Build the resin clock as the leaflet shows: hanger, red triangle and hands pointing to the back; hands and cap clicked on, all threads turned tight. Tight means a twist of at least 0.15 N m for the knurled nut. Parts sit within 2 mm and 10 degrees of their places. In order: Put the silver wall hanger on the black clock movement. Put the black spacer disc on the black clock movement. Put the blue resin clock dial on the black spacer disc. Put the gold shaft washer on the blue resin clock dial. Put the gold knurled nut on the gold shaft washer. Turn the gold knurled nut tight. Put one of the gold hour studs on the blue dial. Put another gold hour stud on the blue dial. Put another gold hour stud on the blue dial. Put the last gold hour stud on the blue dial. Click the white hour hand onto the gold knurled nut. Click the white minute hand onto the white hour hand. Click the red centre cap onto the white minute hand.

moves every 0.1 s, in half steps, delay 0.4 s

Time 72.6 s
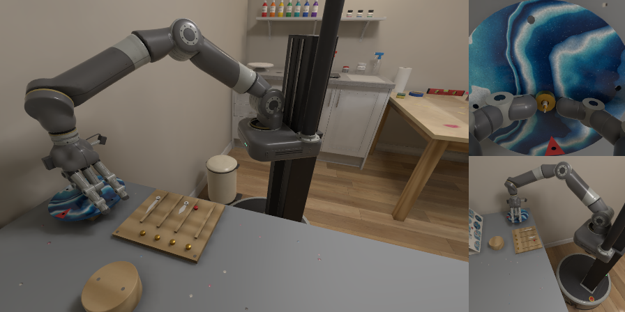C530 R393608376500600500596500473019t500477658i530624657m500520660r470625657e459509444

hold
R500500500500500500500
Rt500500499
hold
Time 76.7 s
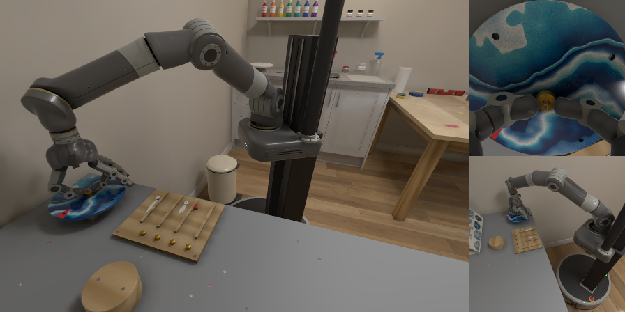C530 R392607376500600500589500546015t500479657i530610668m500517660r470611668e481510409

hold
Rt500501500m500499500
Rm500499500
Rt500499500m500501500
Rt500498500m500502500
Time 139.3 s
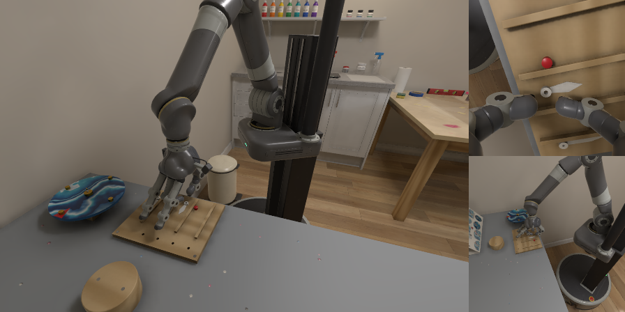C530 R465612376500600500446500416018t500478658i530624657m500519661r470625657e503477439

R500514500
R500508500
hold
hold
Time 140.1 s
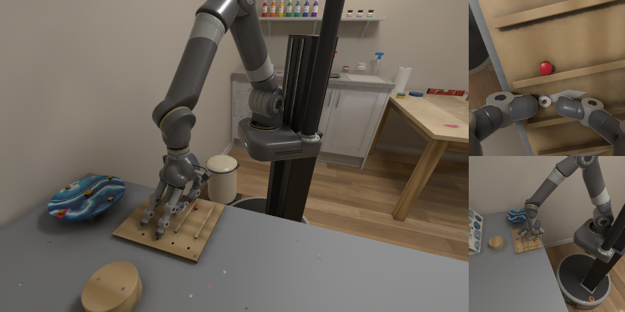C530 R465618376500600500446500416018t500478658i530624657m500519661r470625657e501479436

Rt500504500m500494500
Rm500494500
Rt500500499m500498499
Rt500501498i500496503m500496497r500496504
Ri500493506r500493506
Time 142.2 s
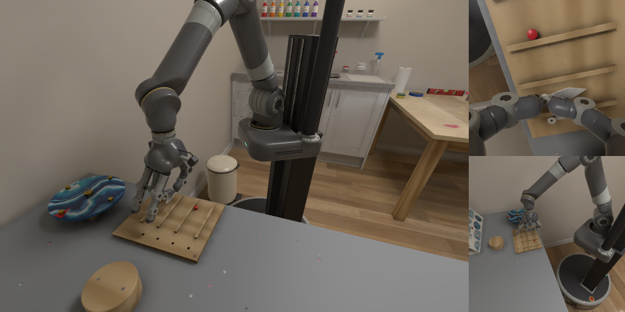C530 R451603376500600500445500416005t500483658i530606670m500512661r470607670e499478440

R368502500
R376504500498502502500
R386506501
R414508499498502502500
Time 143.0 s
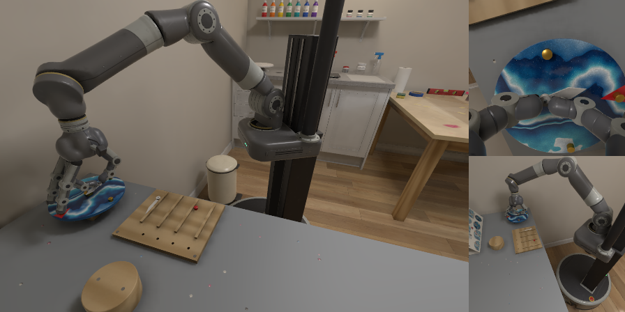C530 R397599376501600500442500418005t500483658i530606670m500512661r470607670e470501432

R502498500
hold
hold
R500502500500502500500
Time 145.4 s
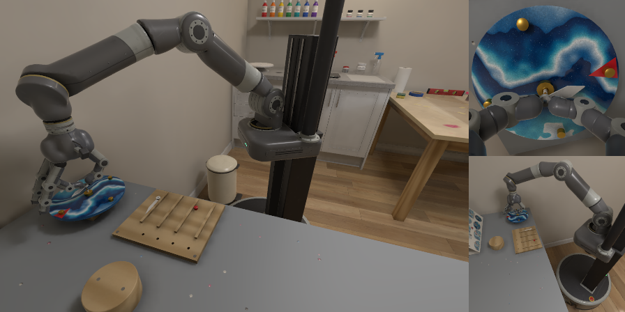C530 R392600376499600500439499421005t500483658i530606670m500512661r470607670e469503431

R500520502500512500500
R500520502
R500514500
R500508500
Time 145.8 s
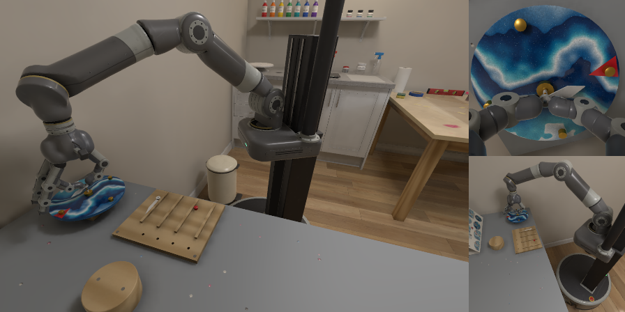C530 R392602376499600500435499424005t500483658i530606670m500512661r470607670e469504431

hold
R500502500
hold
hold
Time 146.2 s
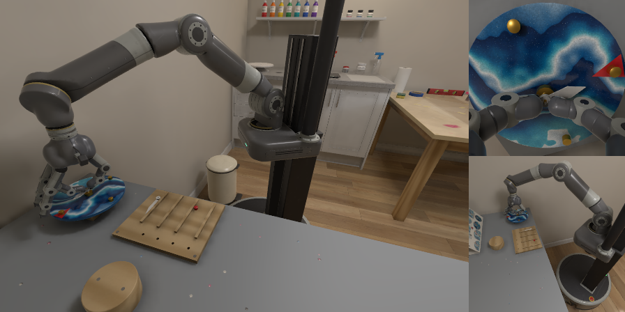C530 R392605376499600500433499426005t500483658i530606670m500512661r470607670e469504431

R500506500
R500512500
R500516500500498498500
R500520502
hold
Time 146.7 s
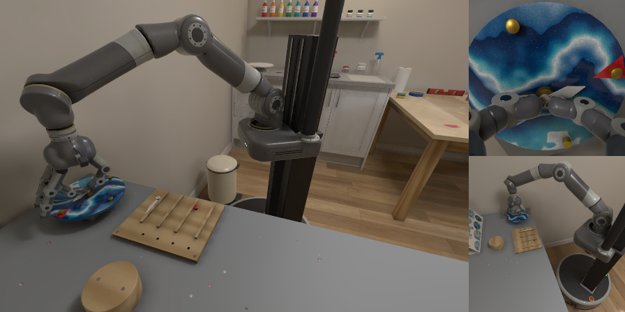C530 R392605376499600500433499426005t500483658i530606670m500512661r470607670e468505430

hold
R500510502
R500502502
R500498502
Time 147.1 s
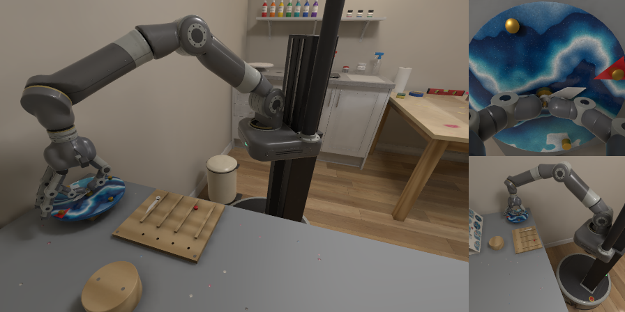C530 R392606376499600500434499425006t500483657i530606670m500512659r470607670e468505431

R500496502
R500496500
R500496500
hold
hold
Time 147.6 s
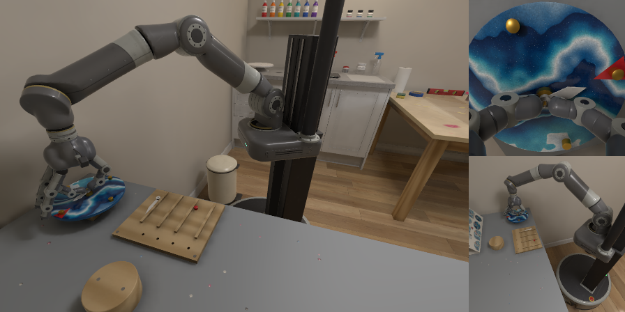C530 R392606376500600500434500425005t500483658i530606670m500512661r470607670e468505431

Rt500501499m500497498
R500496500t500499500m500500499
R500494500t500498500m500502500
R500494500t500497500m500503500
R500492502t500494500i500505497m500509500r500505497
R504486501t500496500i500511492m500507500r500511492
R523476504500496500500t500498500i500514490r500512491
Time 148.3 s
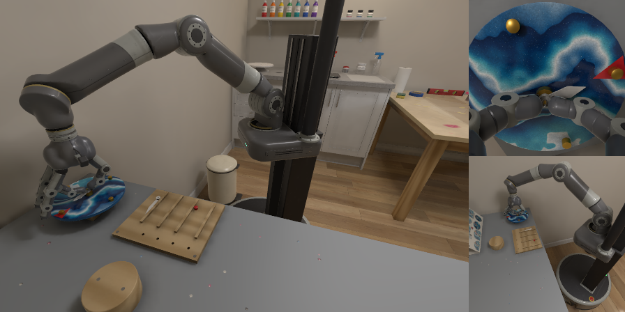C530 R392605376500600500434500425006t500483658i530606670m500511661r470607670e468505431

R548468505500488500500i500512491r500510492
R583474511500476500500i500508494r500507494
R615490516500468500500m500500499r500505496
R631506517500464498500r500503497
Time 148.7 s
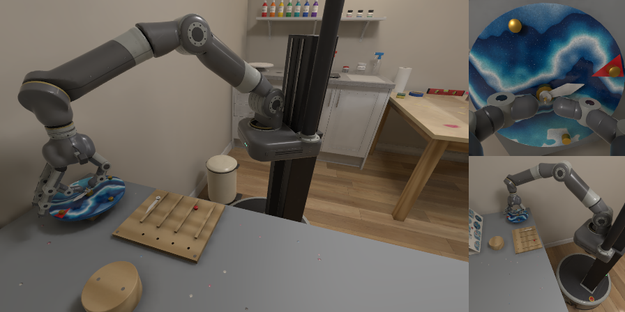C530 R393603376500600500434500425018t500478658i530614665m500519661r470614666e470502432

R632520519502464498500i500500499
R619542517502468498500
R600556512502472498500i500501499r500505496
R569552510502480498500r500505496
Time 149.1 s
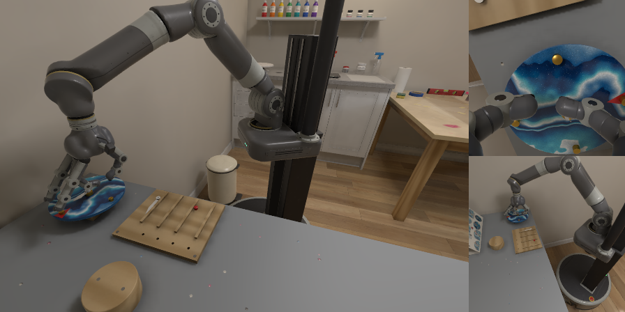C530 R413599379499600499450499414018t500478658i530624657m500520660r470624658e484487439

R542536507502490498500
R519516503500496498500
hold
R500500500
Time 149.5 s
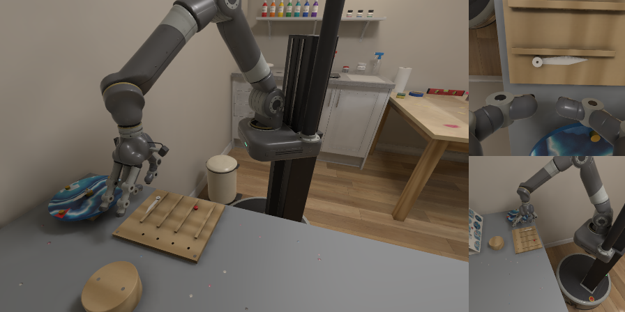C530 R437608382500600500472500404018t500478658i530625657m500519660r470621660e491481441

hold
hold
R500502500
R500504498
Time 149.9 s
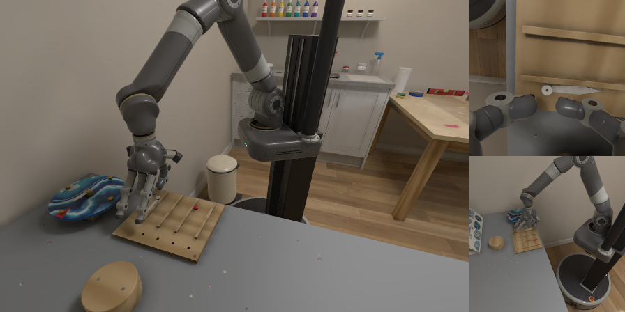C530 R441612382500600500474500403018t500478658i530625657m500519660r470625657e491481441

R500510498
R500516498
R500522500
R500522500
R500514500
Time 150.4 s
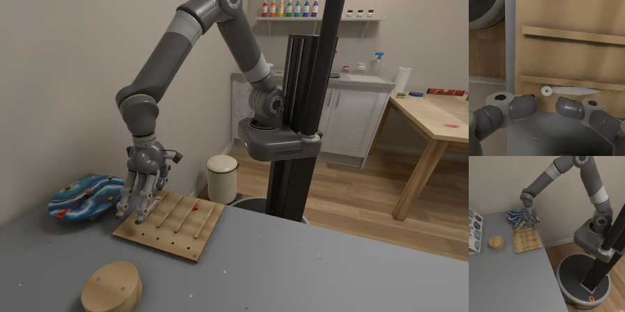C530 R441612382500600500474500403018t500478658i530625657m500519660r470625657e491482441

R500508500
hold
R500502500
hold
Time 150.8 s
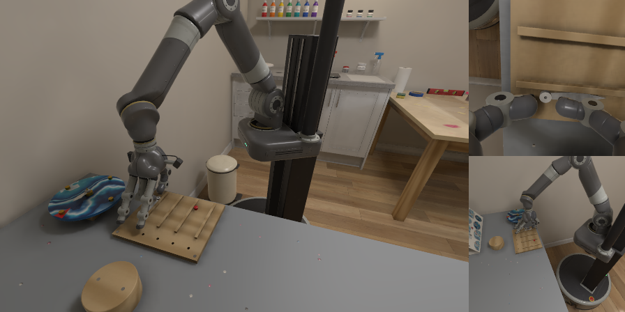C530 R441617382501600500474500403018t500478658i530625657m500520660r470625657e489483439

hold
Rt500505499m500495500
hold
Rt500505500m500495500
Rt500504500m500495500
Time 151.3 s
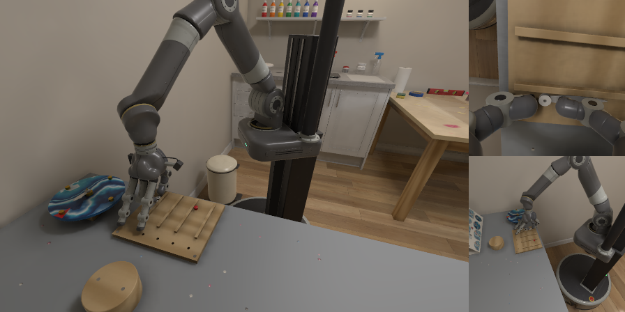C530 R441618382500600500474500403018t500478658i530625657m500520660r470625657e488484439

Rt500503500m500495500
Rt500504500m500495500
Rt500500499i500499501m500498499r500499501
Rt500501498i500494505m500496497r500496504
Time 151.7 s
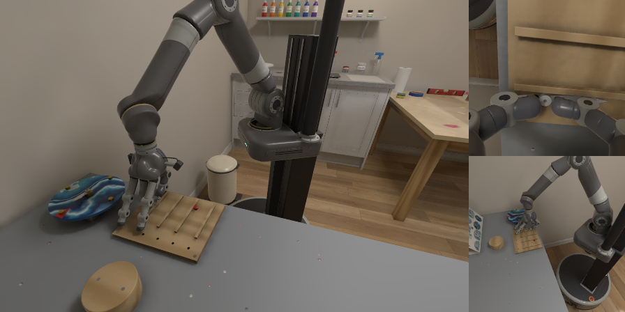C530 R441618382500600500474500403007t500483658i530625657m500514660r470625657e488484439

Ri500493506r500493506
Rt500504498i500492506m500495498r500493506
Ri500492506r500494505
Ri500492506r500495504
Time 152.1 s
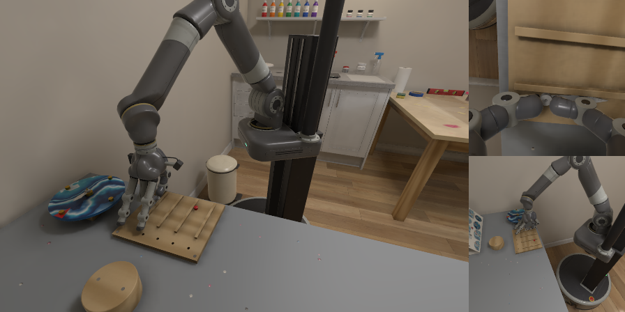C530 R441618382500600500474500403006t500483658i530623658m500513660r470624658e489484439

Ri500492505
R498498502i500492505
R496492503
R484474499i500494504
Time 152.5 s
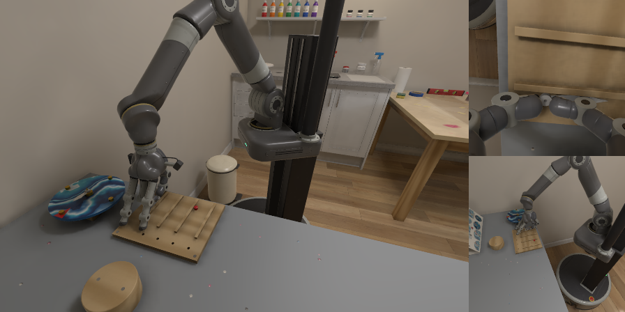C530 R441617382500600499474500403006t500483658i530615665m500513661r470617664e489484439

R462448495
R435434492502502500500
R410434488502504500500
R390450486500504500500
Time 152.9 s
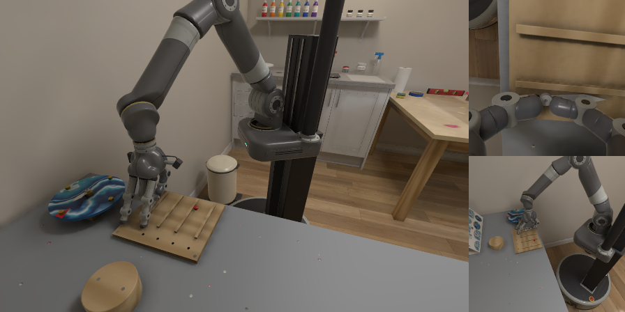C530 R439615382500600499474499403006t500483658i530608669m500513661r470614666e489483440

R377474486500504500500
R375490486500504500500
R379498486500504500500
R402502489500504502500
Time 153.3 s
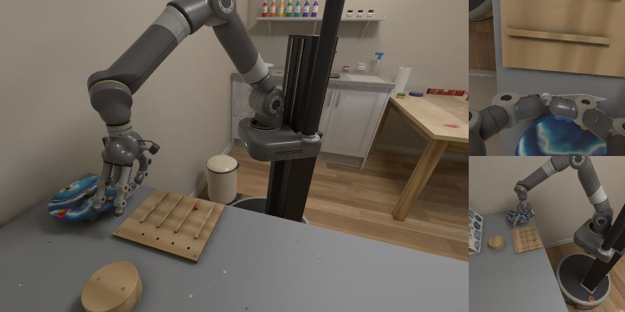C530 R421601379500600500472500404006t500483658i530606671m500513661r470614666e484486440

R436504493
R466504494498502502500
R487502498
hold
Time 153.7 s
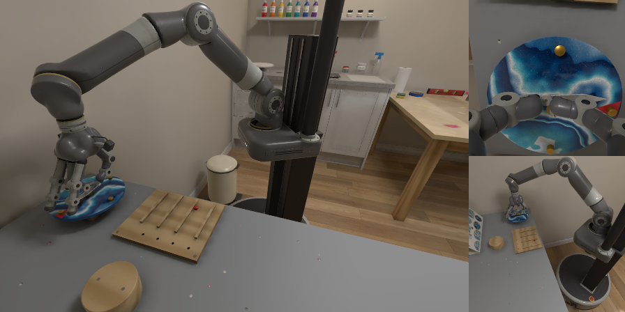C530 R396600376501600501469501405006t500483658i530606671m500513661r470614666e469501434

hold
hold
hold
R500502502500502500500t500503499i500499500m500494497
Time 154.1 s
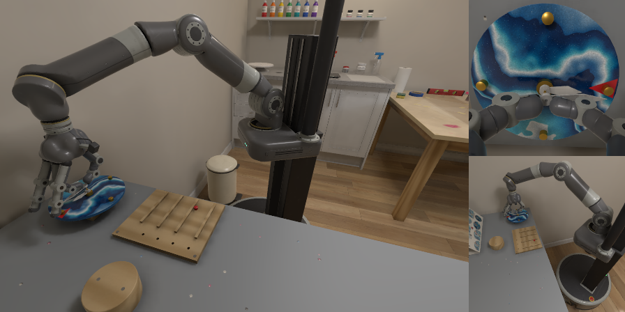C530 R391600376501600500469500405006t500483658i530606671m500513661r470614666e467505433

R502506502498504500500
R502510502498504502500
R500512502
R500512500500502500500
R500510500
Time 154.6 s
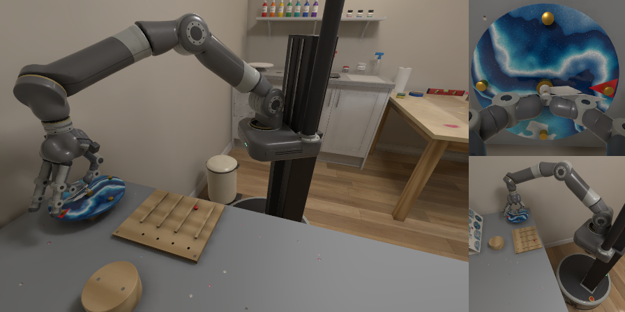C530 R391601376500600500468500405006t500483658i530605671m500513661r470614666e467504433

R500506500
hold
hold
hold
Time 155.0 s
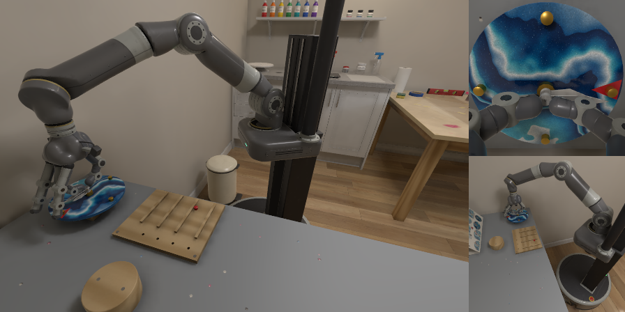C530 R392603376500600499466499406006t500483659i530605671m500512661r470614666e467504433

R500508500500496500500
R500514500502494500500
R500518500502496500500
R500522500
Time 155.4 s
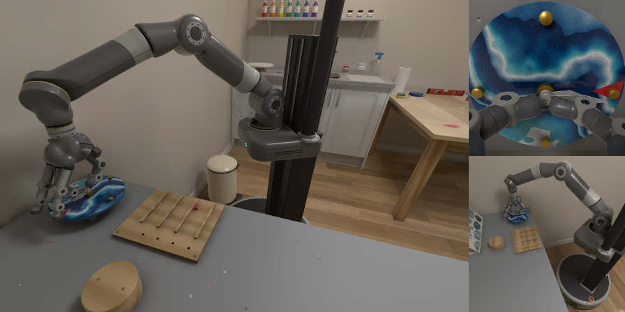C530 R392604376500600499466499406006t500483659i530605671m500512661r470614666e467505433

hold
hold
R500510500
R500504500
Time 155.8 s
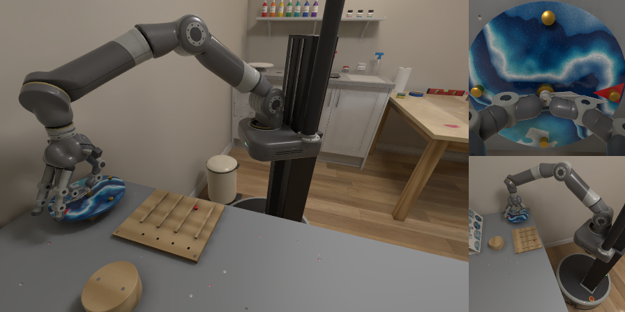C530 R392604376499600500468500405006t500483658i530605671m500513660r470614666e467505433

R500500500
R500496500
hold
hold
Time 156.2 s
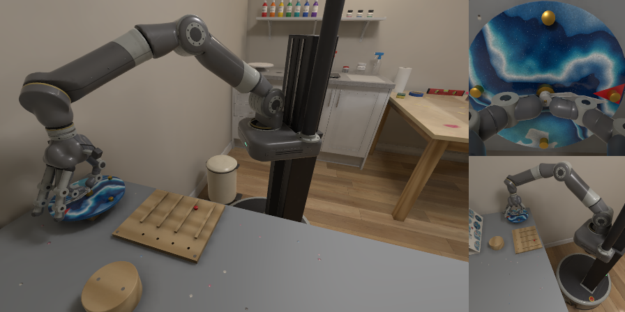C530 R392604376500600500468500405006t500483658i530605671m500513660r470614666e467505433

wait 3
R500496500
hold
hold
Rt500503498m500496497
R500496500t500501499m500499499
R500494500t500499500m500501500
R502494500t500498500m500502500
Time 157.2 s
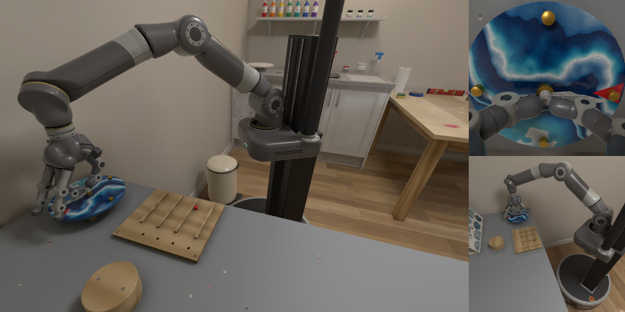C530 R392604376500600500468500405006t500483659i530605671m500512661r470614666e467505433

R504494499t500496500m500504500
R512494500i500507496m500506500r500504497
R538490499t500498499i500512493r500507494
R568484496i500513492r500507494
R600484492500498500500i500511491r500505496
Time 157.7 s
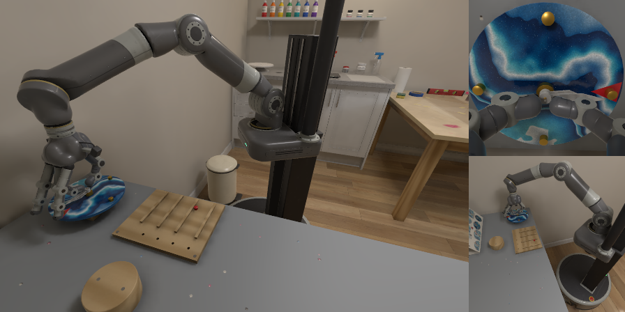C530 R392603376500600500468500405010t500481659i530605671m500514661r470614666e467504433

R623490492i500507494m500500499r500505496
R633496492i500505496r500505496
R633498492r500504496
R632500490
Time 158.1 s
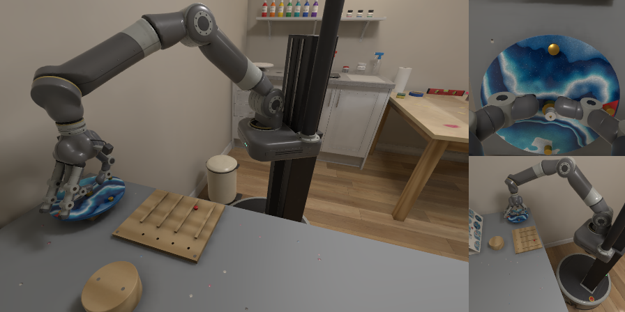C530 R406600375500600500469500405016t500479658i530620661m500519661r470619662e476495435

R633506492r500503497
R629518493r500505496
R624530491
R614540491r500503497
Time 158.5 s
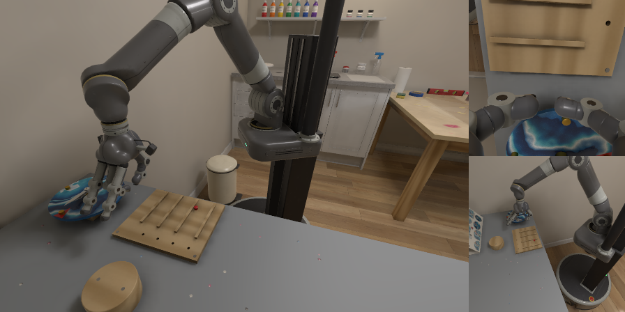C530 R435600373499600500469499405016t500479658i530624658m500518660r470621660e492482439

R602544493
R572536495
R542524496
R518510499
